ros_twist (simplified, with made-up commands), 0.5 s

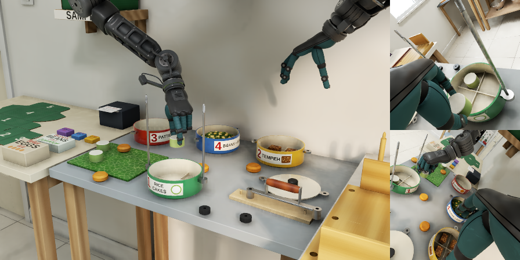R 300 -260 1041, 0 0 -100, -1 100 0, 96, tips 15 -12 123, 21 106 124, 4 106 125, -13 107 122. L 122 40 876, -4 -6 -100, 62 78 -7, 21, tips 16 -22 125, 15 -71 125, 6 -43 69, -10 -41 60. Base. Camera -814 -603 1294, 80 50 -33, 53 -85 0

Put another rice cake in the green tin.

right_twist: {linear: {x: 0.000, y: 0.000, z: 0.000}, angular: {x: 0.00, y: 0.00, z: 0.00}}
right_gripper: {position: 0.096}
right_thumb: {thumb_x: 0.000, thumb_y: 0.000, thumb_z: 0.000}
right_index: {index_x: 0.000, index_y: 0.000, index_z: 0.000}
right_middle: {middle_x: 0.000, middle_y: 0.000, middle_z: 0.000}
right_ring: {ring_x: 0.000, ring_y: 0.000, ring_z: 0.000}
left_twist: {linear: {x: -0.065, y: -0.113, z: -0.047}, angular: {x: 0.00, y: 0.00, z: -0.11}}
left_gripper: {position: 0.006}
left_thumb: {thumb_x: 0.000, thumb_y: 0.000, thumb_z: 0.000}
left_index: {index_x: 0.000, index_y: 0.000, index_z: 0.000}
left_middle: {middle_x: 0.000, middle_y: 0.000, middle_z: 0.000}
left_ring: {ring_x: 0.000, ring_y: 0.000, ring_z: 0.000}
cmd_vel: {linear: {x: 0.000, y: 0.000}, angular: {z: 0.000}}
